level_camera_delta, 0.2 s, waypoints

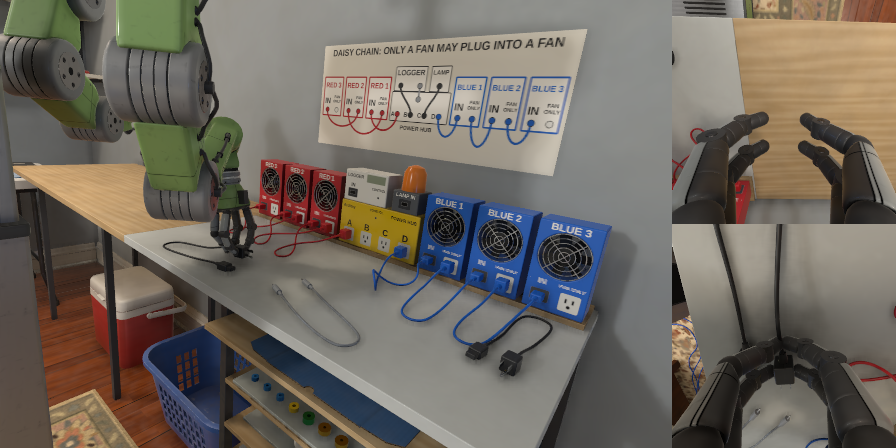R -212 308 867, 15 98 -9, 50 0 87, 0, tips 18 -6 146, 18 5 147, -18 17 146, -18 -17 146. L -517 188 1164, 5 100 7, -76 -1 66, 34, tips 18 25 147, 18 -25 147, -18 -25 147, -18 25 146. Base. Camera 344, 2 26 97, 100 -9 0

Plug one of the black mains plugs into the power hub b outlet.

R509464504500489500500t500518491i500474484m500476489r500525489 L500500500500500500499t500500500i500500500m500499500r500501500 B500500500
